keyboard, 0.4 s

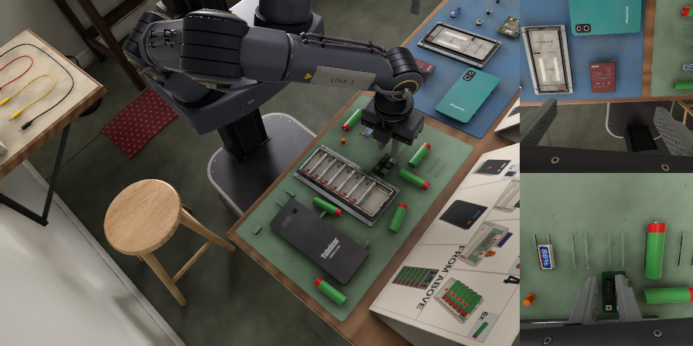R 145 708 468, 3 100 1, 77 -2 -63, 20. L 259 508 695, 0 100 0, -77 0 -64, 110. Base. Camera 742, -17 84 52, 98 20 0

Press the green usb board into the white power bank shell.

R> a11 r6 s14 e3 j2
